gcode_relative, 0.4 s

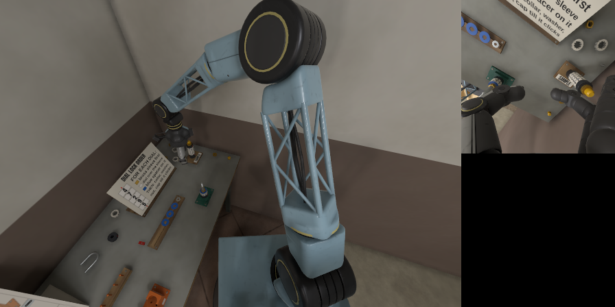R 565 402 172, -2 -1 -100, 98 17 -2, 43, tips 0 -35 158, 30 122 160, 0 32 160, -30 124 158. Base. Camera 17 200 819, 64 -3 -76, -4 -100 0

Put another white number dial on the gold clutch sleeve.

G91 G1 X69.5 Y44.0 Z1.0 A0.5 B-0.7 C37.3 S43.6
M100 (index) 0.0 -1.0 0.2
